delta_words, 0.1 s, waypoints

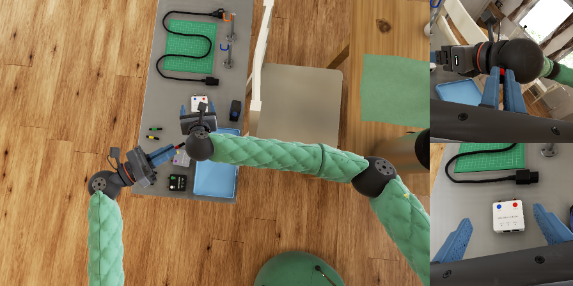R -64 938 264, -9 67 73, 99 0 12, 86. L -130 810 100, 87 7 49, 46 -49 -74, 7. Camera 1028, -1 99 15, 100 1 0

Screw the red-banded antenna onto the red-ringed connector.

R right 4 down 10 away 10 tipnear 1 cw 6 tipright 1 L down 1 tipnear 23 ccw 2 tipright 14 close 7
